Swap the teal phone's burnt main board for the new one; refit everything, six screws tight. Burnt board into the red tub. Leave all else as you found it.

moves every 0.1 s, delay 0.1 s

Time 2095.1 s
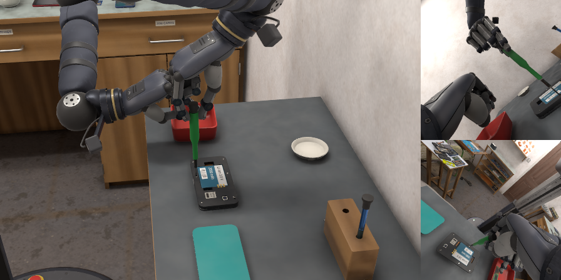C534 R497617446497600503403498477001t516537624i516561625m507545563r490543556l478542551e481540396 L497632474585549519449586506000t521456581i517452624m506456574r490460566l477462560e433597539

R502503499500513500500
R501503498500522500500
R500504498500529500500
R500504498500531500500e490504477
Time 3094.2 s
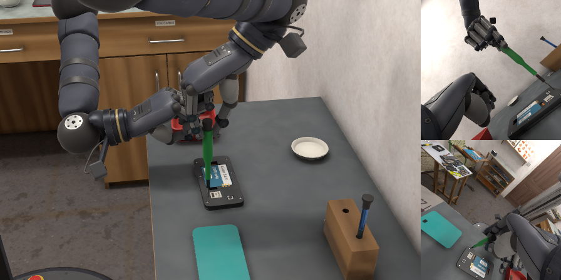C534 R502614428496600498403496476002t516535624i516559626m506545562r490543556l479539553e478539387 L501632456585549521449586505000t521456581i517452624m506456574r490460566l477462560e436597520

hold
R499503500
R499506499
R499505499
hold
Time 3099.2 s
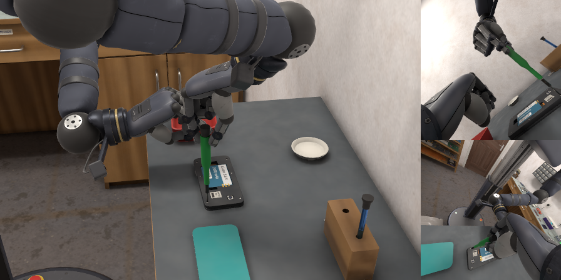C534 R501617427496600502411496545002t513535623i516559626m506545562r490543556l479539553e470543375 L501632456585549521449586505000t521456581i517452624m506456574r490460566l477462560e436596520

R499505498500507500500
R499505498499512500500
R499505499499514500500
R500505499500513500500
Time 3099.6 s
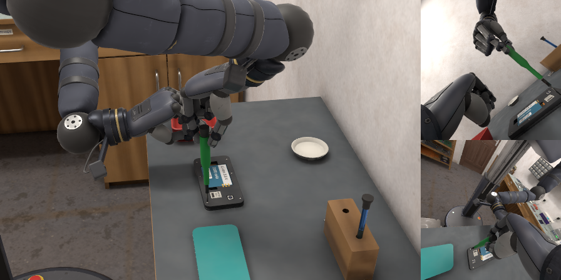C534 R501617427496600502415496553002t513535623i516559626m506545562r490543556l479539553e468543373 L501632456585549521449586505000t521456581i517452624m506456574r490460566l477462560e436596520

R500505499500509500500
R500505499500505500500
hold
hold
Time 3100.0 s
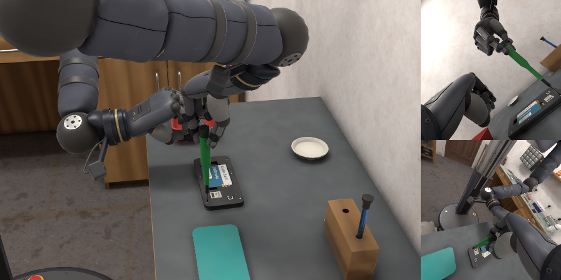C534 R501617427497600502423496564002t513535623i516559626m506545562r490543556l479539553e466543370 L501632456585549521449586505000t521456581i517452624m506456574r490460566l477462560e436596520

hold
R501503500
R502502501
R502501501
R502500501
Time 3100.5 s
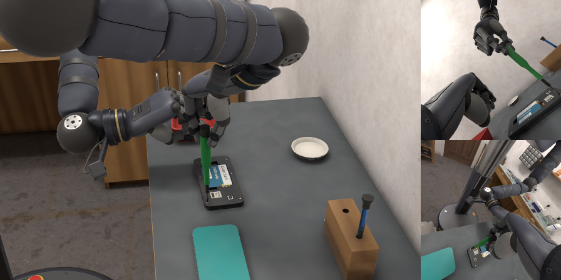C534 R501617427497600502423496564002t513535623i516559626m506545562r490543556l479539553e466543370 L501632456585549521449586505000t521456581i517452624m506456574r490460566l477462560e436596520

R501498501
R500496501
R500496500
hold
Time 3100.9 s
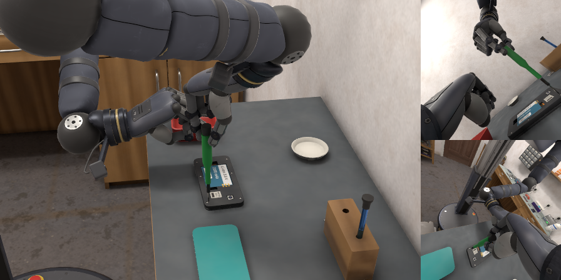C534 R501616428496600502423496564002t515535624i516559626m506545562r490543556l479539553e466543370 L501632456585549521449586505000t521456581i517452624m506456574r490460566l477462560e436596520

hold
hold
R500501500
hold
hold
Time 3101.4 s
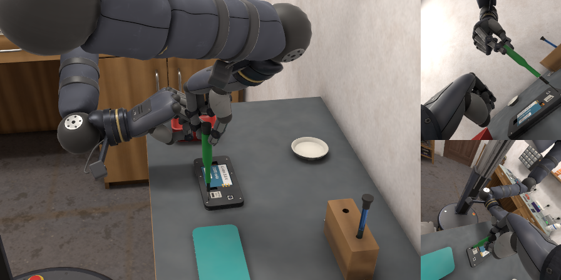C534 R501616428497600502423496564002t516535624i516559626m506545562r490543556l479539553e466543370 L501632456585549521449586505000t521456581i517452624m506456574r490460566l477462560e436596520

hold
R500500501501492500500
R500499501501482501500
R500499501500470501500e517496523
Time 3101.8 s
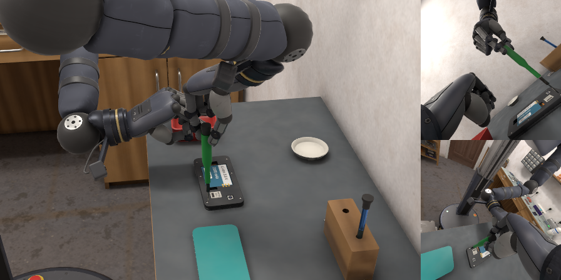C534 R501616428496600503418495558002t516535624i516559626m506545562r490543556l479539553e467543371 L501632456585549521449586505000t521456581i517452624m506456574r490460566l477462560e436596520

R500500501500462500500
R501500501500459500500
R500500500499459500500e516495526
R500499500499466500500
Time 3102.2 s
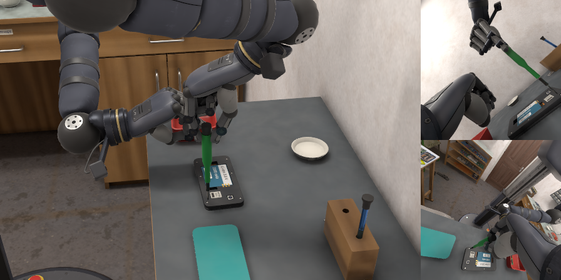C534 R501616428495600501400495506002t516535624i516559626m506545562r490543556l479539553e474542381 L501632456585549521449586505000t521456581i517452624m506456574r490460566l477462560e436596520

R499499500499476500500
R500500500500487500500
hold
R500501500
